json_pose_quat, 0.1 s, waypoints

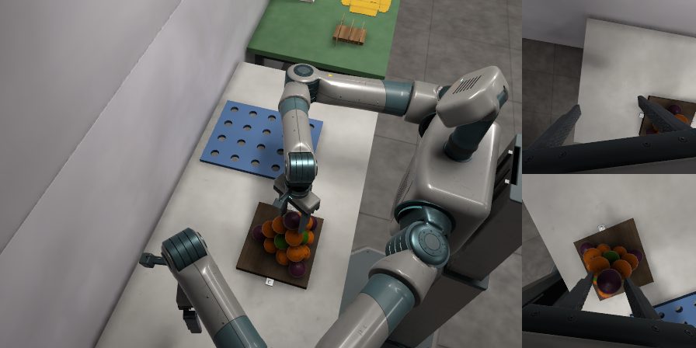R 386 157 971, 0 0 -100, 92 -40 0, 67. L 502 505 1073, 0 0 -100, 41 -91 0, 128. Camera 244 782 2079, 21 -54 -81, -92 -40 2
{"right": {"position": [0.386, 0.157, 0.971], "rotation": [0.001, -0.836, -0.549, 0.002], "gripper": 0.067}, "left": {"position": [0.502, 0.505, 1.073], "rotation": [0.000, 0.977, 0.211, -0.001], "gripper": 0.128}}

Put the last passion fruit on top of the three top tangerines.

{"right": {"position": [0.386, 0.157, 0.979], "rotation": [-0.001, -0.837, -0.547, 0.001]}, "left": {"position": [0.501, 0.505, 1.073], "rotation": [0.001, 0.978, 0.209, -0.003]}}
